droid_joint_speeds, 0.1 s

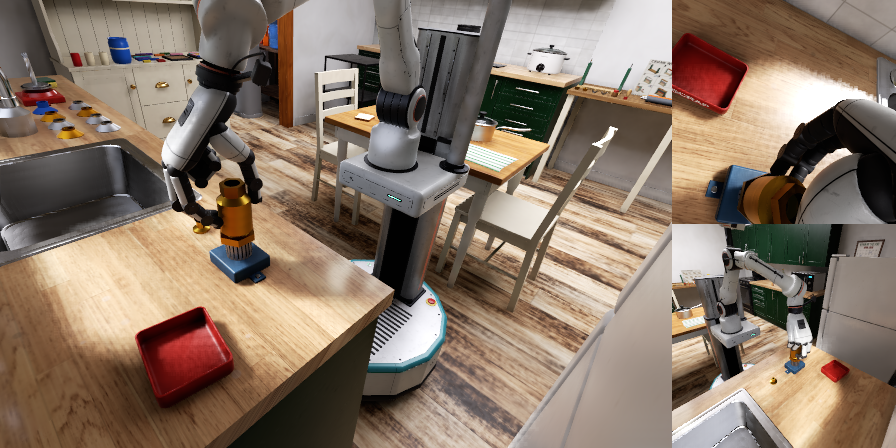R joints -5 24 85 -27 69 11, 669 63 136, -36 12 -93, 87 -33 -37, 55, tips 23 28 177, 34 103 178, 9 104 178, -15 61 79, -31 60 72. Torso joints 534. Base. Camera 946 528 449, -65 -53 -55, -67 74 7

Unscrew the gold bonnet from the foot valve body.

[0.07, 0.05, -0.07, 0.50, -0.10, -1.80, 0.71, 0.000, 0.000, 0.000, 0.000, 0.000, 0.000, 0.000, 0.000, 0.000, 0.000, 0.000, 0.000, 0.000, 0.000, 0.000, 0.000, -0.003, 0.000, 0.00]
